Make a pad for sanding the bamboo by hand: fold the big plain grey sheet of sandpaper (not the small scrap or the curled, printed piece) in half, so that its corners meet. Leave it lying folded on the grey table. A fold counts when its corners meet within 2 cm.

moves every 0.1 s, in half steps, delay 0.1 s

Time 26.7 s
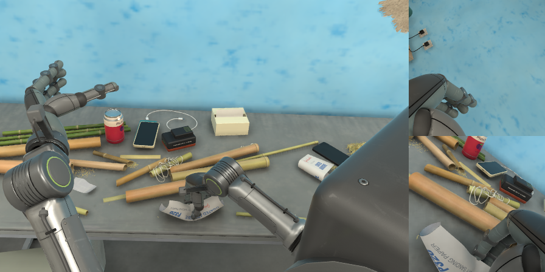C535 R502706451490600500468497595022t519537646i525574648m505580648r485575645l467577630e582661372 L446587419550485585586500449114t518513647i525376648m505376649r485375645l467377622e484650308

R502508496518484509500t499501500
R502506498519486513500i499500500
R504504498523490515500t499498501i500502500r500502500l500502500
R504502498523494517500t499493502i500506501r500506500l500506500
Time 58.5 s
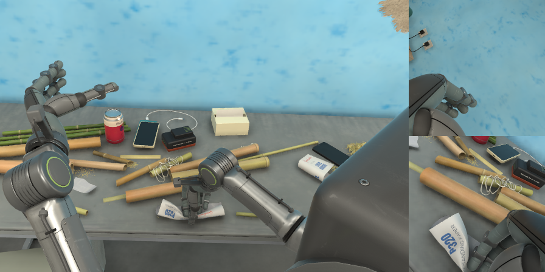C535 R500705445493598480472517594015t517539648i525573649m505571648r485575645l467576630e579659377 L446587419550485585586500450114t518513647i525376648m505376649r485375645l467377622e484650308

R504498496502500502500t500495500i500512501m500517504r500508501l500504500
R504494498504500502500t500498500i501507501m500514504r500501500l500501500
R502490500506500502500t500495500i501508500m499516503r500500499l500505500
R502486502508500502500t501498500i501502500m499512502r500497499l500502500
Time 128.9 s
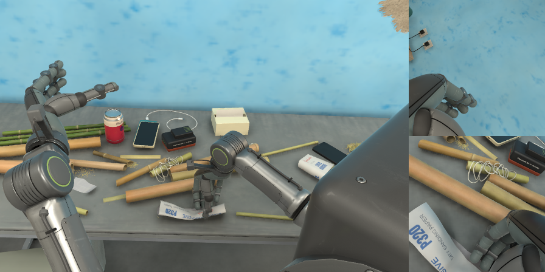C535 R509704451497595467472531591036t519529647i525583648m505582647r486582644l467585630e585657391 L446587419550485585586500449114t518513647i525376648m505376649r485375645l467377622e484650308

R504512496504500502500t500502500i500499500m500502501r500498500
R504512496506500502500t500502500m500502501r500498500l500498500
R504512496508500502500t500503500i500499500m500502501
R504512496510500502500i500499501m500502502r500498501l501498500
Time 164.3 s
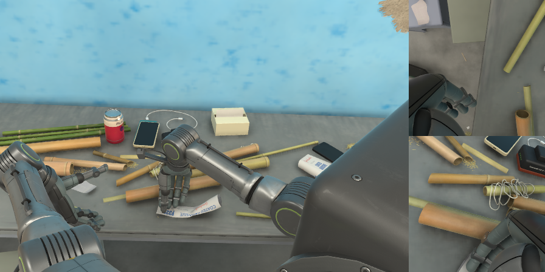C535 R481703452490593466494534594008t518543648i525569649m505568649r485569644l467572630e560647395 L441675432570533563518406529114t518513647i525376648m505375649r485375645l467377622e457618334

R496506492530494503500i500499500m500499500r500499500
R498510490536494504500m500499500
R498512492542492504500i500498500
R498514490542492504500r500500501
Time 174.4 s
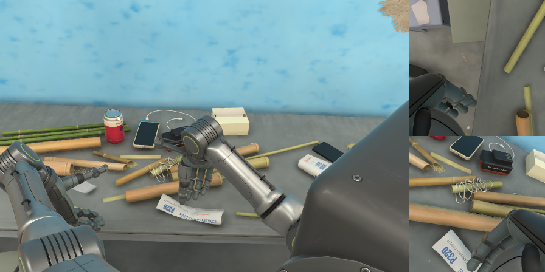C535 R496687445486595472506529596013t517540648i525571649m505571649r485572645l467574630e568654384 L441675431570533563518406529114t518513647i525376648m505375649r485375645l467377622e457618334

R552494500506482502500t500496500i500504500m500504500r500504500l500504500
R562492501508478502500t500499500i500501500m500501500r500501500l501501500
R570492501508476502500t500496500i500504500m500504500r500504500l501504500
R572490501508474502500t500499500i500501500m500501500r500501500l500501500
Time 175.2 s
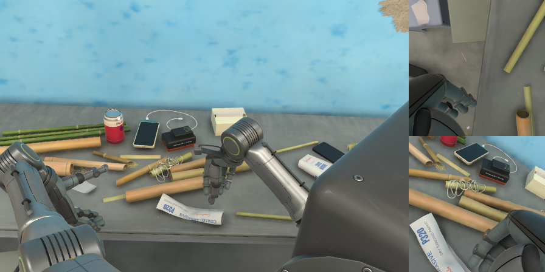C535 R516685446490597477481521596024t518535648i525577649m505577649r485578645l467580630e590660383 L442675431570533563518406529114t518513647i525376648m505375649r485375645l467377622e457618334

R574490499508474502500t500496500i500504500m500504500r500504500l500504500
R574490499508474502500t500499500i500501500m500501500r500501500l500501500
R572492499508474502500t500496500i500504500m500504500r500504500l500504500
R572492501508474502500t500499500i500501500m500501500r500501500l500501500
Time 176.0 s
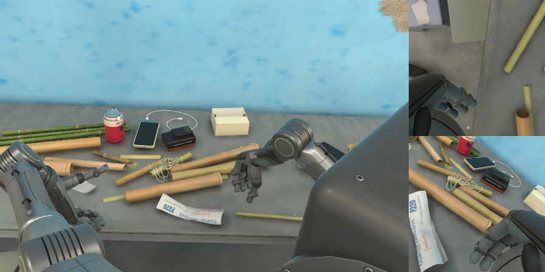C535 R540683447493598484454511588036t518529648i525583649m505583649r485584645l467586630e622659388 L442675432570533563518406529114t518513647i525376648m505375649r485375645l467377622e457618334

R566492499506476502500t500496500i500504500m500504500r501504500l500504500
R556492499506480502500t500499500i500501500m500501500r500501500l500501500
R542494500504484502500t500495500i500504500m500504500r500504500l500504500
R530494499t500493500i500506500m500506500r500506500l500506500
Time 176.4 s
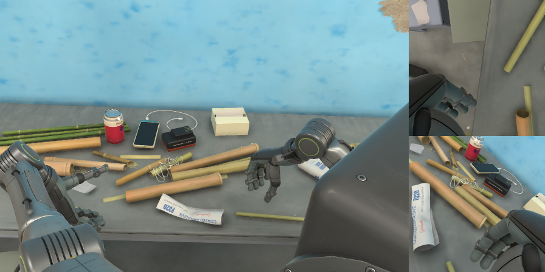C535 R549682448493599487444507582042t517526648i525586649m505586649r485587645l467589630e637654390 L442675432570533563518406529114t518513647i525376648m505375649r485375645l467377622e457618334

R518496499502494500500t500490500i500509500m500509500r500509500l500508500
Ri500508500m500508500r500508500l500507500
hold
Ri500502500r500502500l500502500
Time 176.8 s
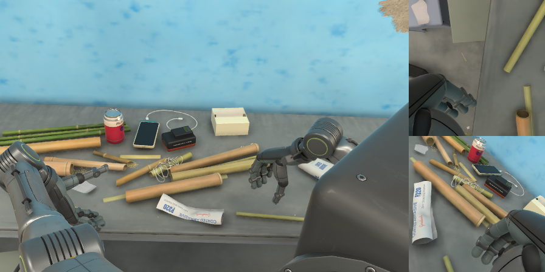C535 R551681448494599487441506581062t517516648i525596649m504596650r485597645l467598630e640653391 L442675432570533563518406529114t518513647i525376648m505375649r485375645l467377622e457618334

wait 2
R500496494t501499500l500501500
R502494492i500501500m500501500r500501500
R502488490t500497500i500502500m500502500r500502500l500503500
R503484486t500499500i500501500m500501500r500501500l500501500
R501478484t500496500i500504500m500504500r500504500l500503500
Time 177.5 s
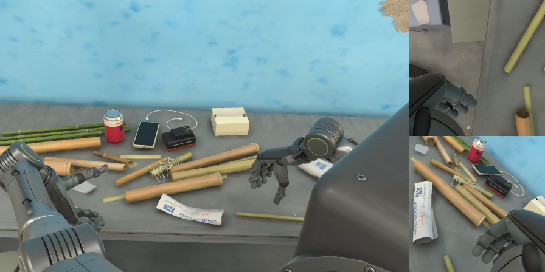C535 R552680447494599487441506581065t518514648i525597649m504598649r485598645l467601630e641653391 L442675432570533563518406529114t518513647i525376648m505375649r485375645l467377622e457618334

R501476480t500499500i500501500m500501500r500501500l500501500
R503474478t500495500i500504500m500504500r500504500l501502500
R503472476t500499500i500501500m500501500r500501500l500501500
R503472476t500496500i500504500m500504500r500504500l500504500
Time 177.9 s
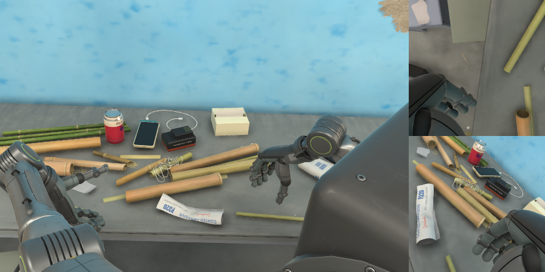C535 R552677445493599488441506581071t518511648i525600649m504600649r485601645l467603630e641653390 L442675432570533563518406529114t518513647i525376648m505375649r485375645l467377622e457618334

R503470476t500499500i500501500m500501500r500501500l500502500
R503472476t500496500i500504500m500504500r500504500l501501500
R503472476t500499500i500501500m500501500r500501500l501500500
R503472478t500495500i500504500m500504500r500504500l499506498
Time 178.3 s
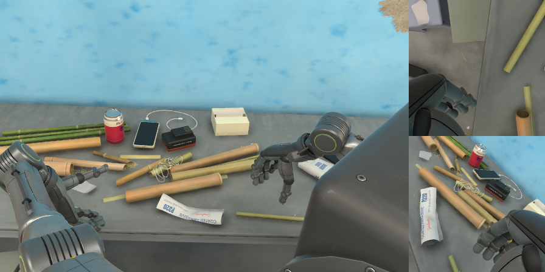C535 R552672441493599488441506581078t518508648i525604649m504604649r485604645l468604631e641653390 L442675432570533563518406529114t518513647i525376648m505375649r485375645l467377622e457618334

R501472476t500498500i500501500m500501500r500501500l499504499
R501470478t500495500i500505500m500504500r500505500l499505498
R501470476t500499500i500502500m500501500r500502500l500502499
R503470476t500496500i500505500m500505500r500505500l500505498
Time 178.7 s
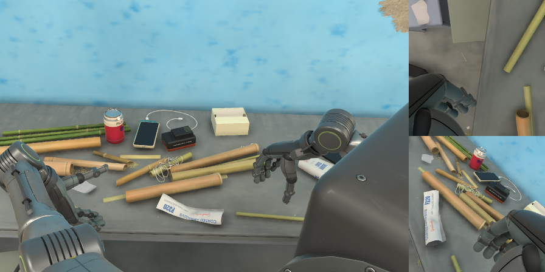C535 R553669438493599488442506581084t518505648i525607649m504606649r485607645l467608629e641653391 L442675432570533563518406529114t518513647i525376648m505375649r485375645l467377622e457618334

R503472476t500498500i500501500m501502500r500501500l500504499
R503472478t500495500i500504500m501505500r500504500l499507497
R503472478t500498500i500502500m500502500r500502500l499504499
R503472478t500495500i500505500m500505500r500505500l499505498
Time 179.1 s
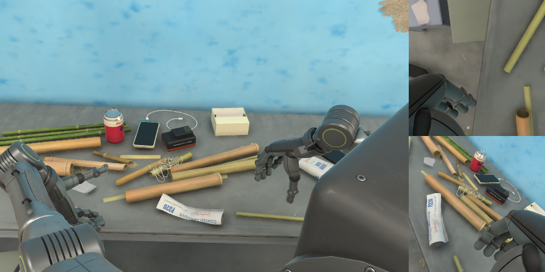C535 R553665435493599488442506581092t518501648i525610649m505611650r485611645l467612628e640653391 L442675432570533563518406529114t518513647i525376648m505375649r485375645l467377622e457618334

R503472476t500498500i500502500m500502500r500502500l500501500
R501474478t500495500i500505500m500505500r500505500l500503498
R501478480t500498500i500502500m500502500r500502500l500501499
R501482484t500495500i499505500m500505500r500505500l500505498
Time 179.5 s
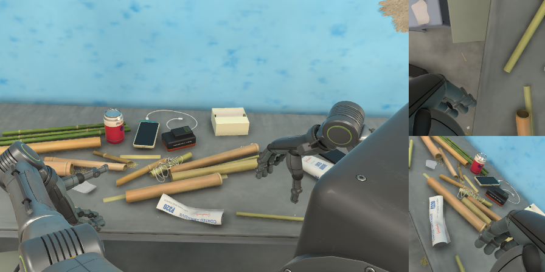C535 R553660431493599488442506581102t517496648i526616649m505615650r485616645l467613627e639653392 L442675432570533563518406529114t518513647i525376648m505375649r485375645l467377622e457618334

R501486488t500494500i499506500m500507500r500507500l500507496
Rt501492499i500505500m500509500r500508500
Ri500505499r500506500l499507496
hold
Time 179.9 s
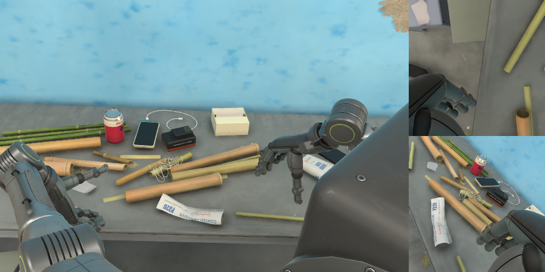C535 R553659430493599488441506581114t518488647i525622649m505624650r485624645l468617625e639653392 L442675432570533563518406529114t518513647i525376648m505375649r485375645l467377622e457618334

hold
hold
hold
R500498496
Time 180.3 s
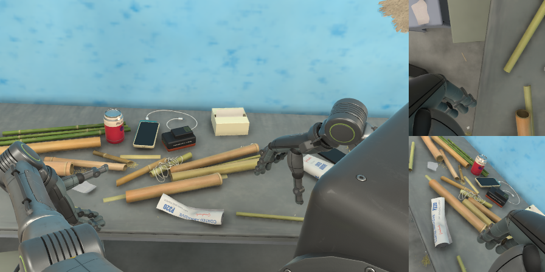C535 R553659430494599487441506581114t518487647i525624648m505625650r485625645l468619625e638653392 L442675432570533563518406529114t518513647i525376648m505375649r485375645l467377622e457618334

hold
hold
hold
hold
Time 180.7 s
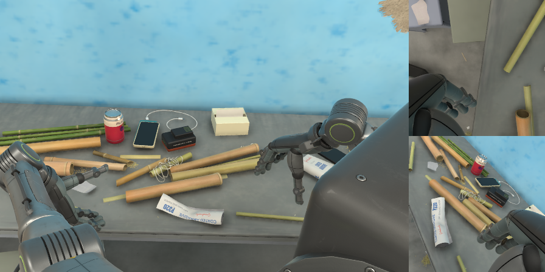C535 R553659430494599487441506581114t518487647i525624648m505625650r485625645l468619625e638653392 L442675432570533563518406529114t518513647i525376648m505375649r485375645l467377622e457618334

hold
hold
hold
hold
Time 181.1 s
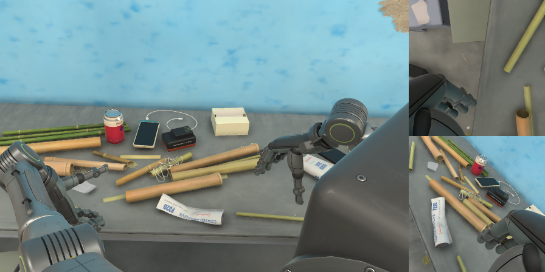C535 R553659430494599487441506581114t518487647i525624648m505625650r485625645l468619625e638653392 L442675432570533563518406529114t518513647i525376648m505375649r485375645l467377622e457618334

done
